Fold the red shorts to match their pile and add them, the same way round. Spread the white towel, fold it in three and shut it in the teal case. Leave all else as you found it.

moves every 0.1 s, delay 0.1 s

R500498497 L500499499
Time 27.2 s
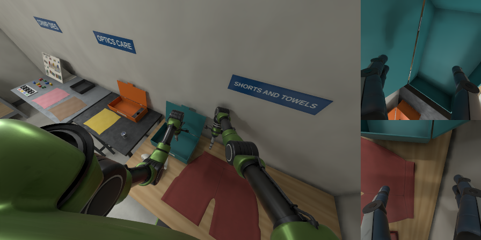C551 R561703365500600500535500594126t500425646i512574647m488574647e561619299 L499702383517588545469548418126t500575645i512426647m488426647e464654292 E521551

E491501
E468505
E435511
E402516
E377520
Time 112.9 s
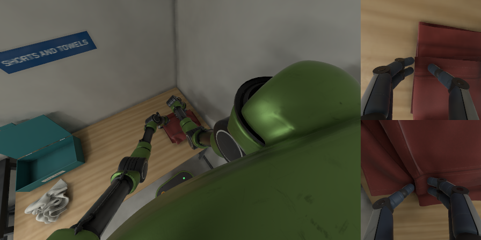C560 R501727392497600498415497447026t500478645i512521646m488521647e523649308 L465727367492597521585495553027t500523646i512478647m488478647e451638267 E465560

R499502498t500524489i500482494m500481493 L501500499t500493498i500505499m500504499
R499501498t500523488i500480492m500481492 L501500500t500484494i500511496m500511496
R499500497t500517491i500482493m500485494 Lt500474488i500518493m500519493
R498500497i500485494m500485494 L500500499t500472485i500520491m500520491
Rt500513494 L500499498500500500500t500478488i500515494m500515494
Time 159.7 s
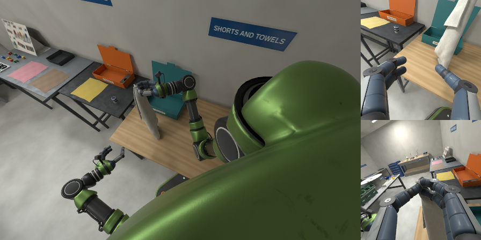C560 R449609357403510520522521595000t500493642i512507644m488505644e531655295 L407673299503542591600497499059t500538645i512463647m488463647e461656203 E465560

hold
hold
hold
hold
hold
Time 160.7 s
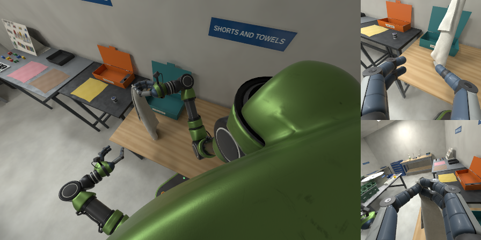C560 R447609356402509517519517597000t500493642i512507644m488505644e531654296 L408670298505537593600500495059t500539645i512462647m488462647e461656203 E465560

hold
hold
hold
hold
hold
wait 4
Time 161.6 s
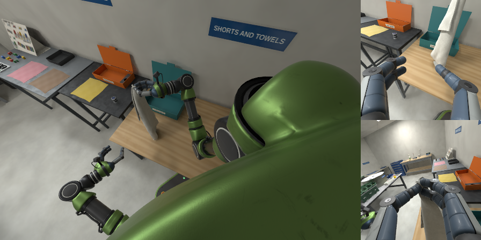C560 R447609356402509517519517597000t500493642i512507644m488505644e531654296 L408670298505537593600500495059t500539645i512462647m488462647e461656203 E465560

hold
hold
hold
hold
L504498503501498500500t500499500i500501500m500501500
L508497508501497500500i500501500m500501500
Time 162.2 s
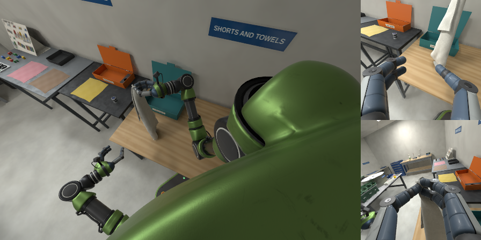C560 R447609356402509517519517597000t500493642i512507644m488505644e531654296 L408670298505537593600500495059t500539645i512462647m488462647e461656203 E465560

L513495513501495501500t500495500i500504500m500504500
L517493517502494501500t500497500i500503500m500503500
L521492522502492501500t500494499i500505499m500505499
L524491525503491500500t500487497i500510498m500510498
L525490527503490500500t500498500i500502500m500502500
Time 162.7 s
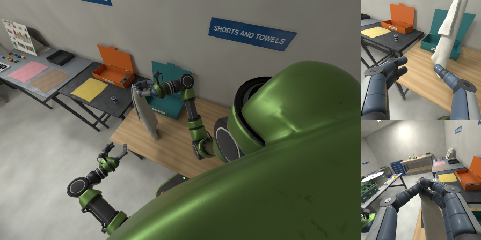C560 R447609356402509517519517597000t500493642i512507644m488505644e531654296 L412668304498536593600500502052t500535645i512466646m488466646e464655199 E465560

L526490527503490500500t500493499i500506500m500506500
L526490527503490501500t500503501i500500501m500500501
L526490527503490501500t500500501i500502501m500502501
L526489528503490501500t500498500i500502500m500502500
L526489528503490500500t500498500i500503500m500503500
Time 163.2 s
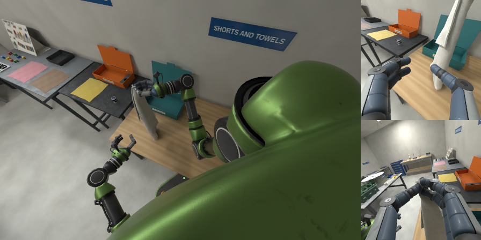C560 R447609356402509517519517597000t500493642i512507644m488505644e530654296 L422665316485533593599501516040t500529645i512471646m488472646e462654190 E465560

L526490528503490500500t500495499i500504499m500504499
L526490528503490500500t500489497i500509498m500509498
L525490526503491501500t500499500i500501500m500501500
L523490524503492500500t500494499i500506499m500506499
L519492519503494500500t500504502i500497501m500497501
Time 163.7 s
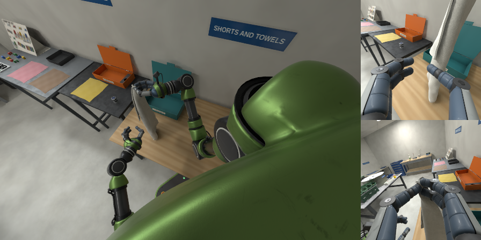C560 R447609356402509517519517597000t500493642i512507644m488505644e530654296 L432661328471530591595501530025t500520643i512478645m488478645e454654189 E465560

L515493515502495500500t500497500i500502500m500502500
L510495509t500504502i500498501m500498501
hold
Lt500503501
hold
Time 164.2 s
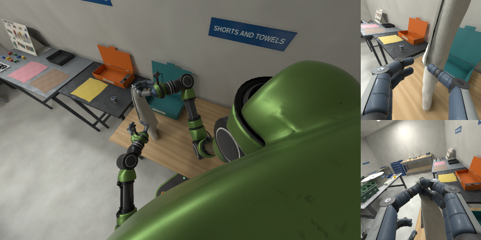C560 R447609356402509517519517597000t500493642i512507644m488505644e530654296 L437658333465528590593500536028t500523645i512478646m488478646e450655192 E465560

hold
R500499499 L500500502
L498501505
L497502509
L496502512
L495503514
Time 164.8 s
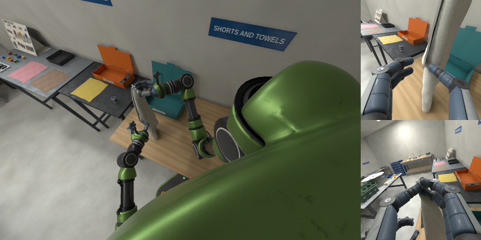C560 R447609356402509517519517597000t500493642i512507644m488505644e530654296 L437659335465528590593500536030t500524645i512477646m488477646e450656194 E465560

L495504515
L494503515
L495504515
L495503515
L495504514
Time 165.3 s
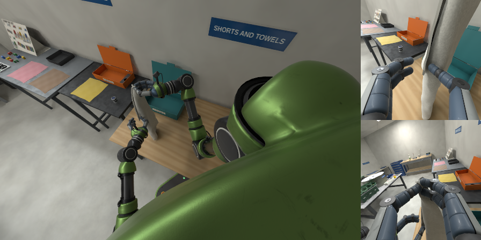C560 R447609356402509517519517597000t500493642i512507644m488505644e530654296 L435661342465528590593500536030t500524645i512477646m488477646e449657200 E465560

L495502512
L496502509
L498501505
hold
L500500500
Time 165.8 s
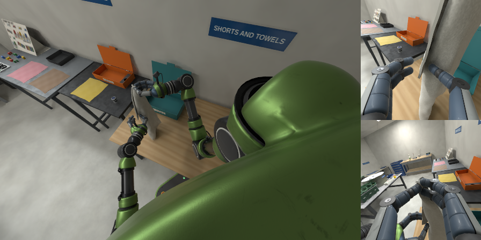C560 R447609356402509517519517597000t500493642i512507644m488505644e530654296 L433662347465528590593500536030t500524645i512477646m488477646e449657205 E465560

hold
hold
hold
hold
hold
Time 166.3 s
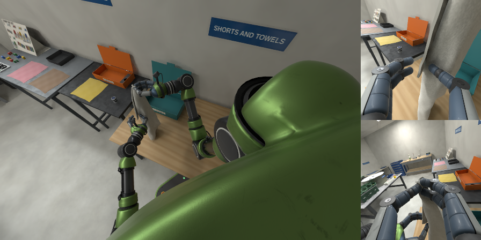C560 R447609356402509517519517597000t500493642i512507644m488505644e530654296 L433662347465528590593500536030t500524645i512477646m488477646e449657206 E465560

hold
hold
hold
hold
hold
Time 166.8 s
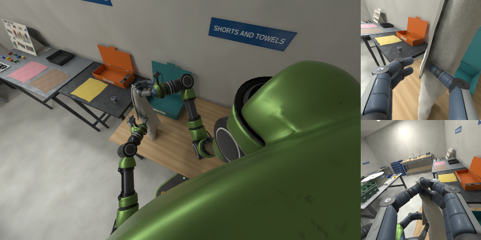C560 R447609356402509517519517597000t500493642i512507644m488505644e530654296 L433662347465528590593500536030t500524645i512477646m488477646e449657206 E465560

hold
hold
hold
hold
hold
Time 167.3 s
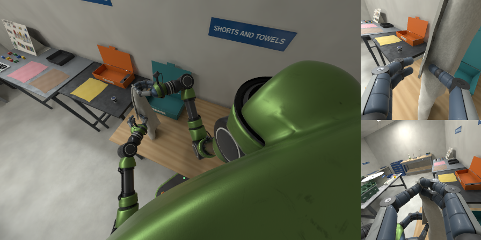C560 R447609356402509517519517597000t500493642i512507644m488505644e530654296 L433662347465528590593500536030t500524645i512477646m488477646e449657206 E465560

hold
hold
hold
hold
hold
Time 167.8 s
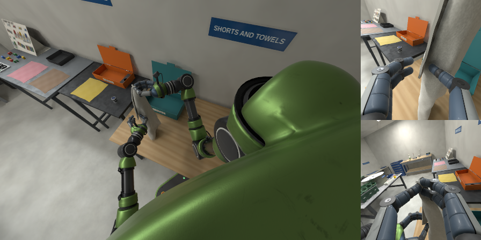C560 R447609356402509517519517597000t500493642i512507644m488505644e530654296 L433662347465528590593500536030t500524645i512477646m488477646e449657206 E465560

hold
hold
hold
hold
hold
